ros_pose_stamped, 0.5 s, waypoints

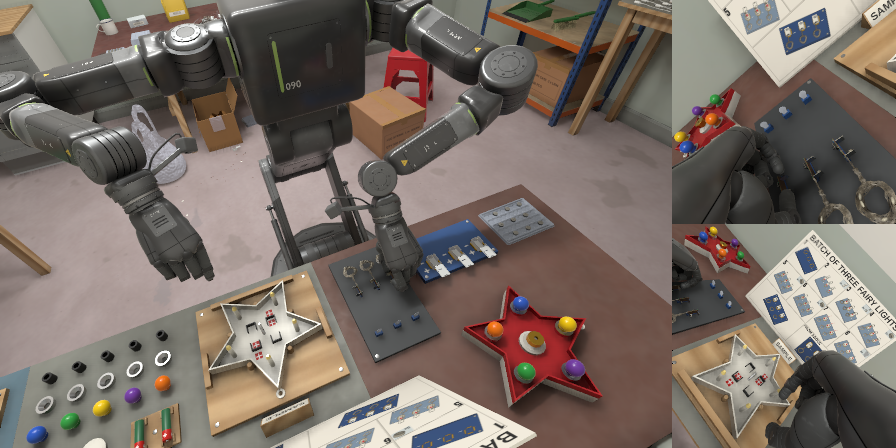R 398 -329 952, 0 0 -100, 94 34 0, 17, tips 15 24 124, 15 69 125, 7 43 74, -10 40 66, -21 39 60. L 465 12 794, 0 0 -100, -100 0 0, 9, tips 17 -30 107, 18 -65 107, 6 -43 74, -10 -40 66, -22 -39 60. Base. Camera 817 -205 1420, -65 20 -74, 37 93 -8
right_pose: {position: {x: 0.3977, y: -0.3290, z: 0.9519}, orientation: {x: -0.573, y: -0.819, z: 0.000, w: 0.002}}
right_gripper: {position: 0.0167}
right_thumb: {thumb_x: 0.0151, thumb_y: 0.0245, thumb_z: 0.1244}
right_index: {index_x: 0.0155, index_y: 0.0690, index_z: 0.1254}
right_middle: {middle_x: 0.0067, middle_y: 0.0433, middle_z: 0.0736}
right_ring: {ring_x: -0.0095, ring_y: 0.0400, ring_z: 0.0663}
right_little: {little_x: -0.0215, little_y: 0.0390, little_z: 0.0595}
left_pose: {position: {x: 0.4649, y: 0.0120, z: 0.7937}, orientation: {x: 0.709, y: -0.705, z: 0.000, w: 0.001}}
left_gripper: {position: 0.0093}
left_thumb: {thumb_x: 0.0174, thumb_y: -0.0297, thumb_z: 0.1067}
left_index: {index_x: 0.0178, index_y: -0.0648, index_z: 0.1073}
left_middle: {middle_x: 0.0061, middle_y: -0.0434, middle_z: 0.0743}
left_ring: {ring_x: -0.0098, ring_y: -0.0403, ring_z: 0.0660}
left_little: {little_x: -0.0216, little_y: -0.0394, little_z: 0.0597}
base: {forward: 0.0000, left: 0.0000, turn_left: 0.000}

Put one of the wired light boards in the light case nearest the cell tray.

right_pose: {position: {x: 0.3977, y: -0.3290, z: 0.9520}, orientation: {x: -0.573, y: -0.819, z: 0.000, w: 0.002}}
right_thumb: {thumb_x: 0.0153, thumb_y: 0.0248, thumb_z: 0.1244}
right_index: {index_x: 0.0154, index_y: 0.0689, index_z: 0.1253}
right_middle: {middle_x: 0.0067, middle_y: 0.0434, middle_z: 0.0738}
right_ring: {ring_x: -0.0096, ring_y: 0.0400, ring_z: 0.0665}
right_little: {little_x: -0.0213, little_y: 0.0391, little_z: 0.0595}
left_pose: {position: {x: 0.4639, y: 0.0121, z: 0.7915}, orientation: {x: 0.709, y: -0.706, z: 0.000, w: 0.001}}
left_gripper: {position: 0.0037}
left_thumb: {thumb_x: 0.0178, thumb_y: -0.0338, thumb_z: 0.1060}
left_index: {index_x: 0.0178, index_y: -0.0607, index_z: 0.1073}
left_middle: {middle_x: 0.0061, middle_y: -0.0433, middle_z: 0.0742}
left_ring: {ring_x: -0.0098, ring_y: -0.0403, ring_z: 0.0661}
left_little: {little_x: -0.0214, little_y: -0.0394, little_z: 0.0597}
base: {forward: 0.0001, left: -0.0001, turn_left: 0.000}
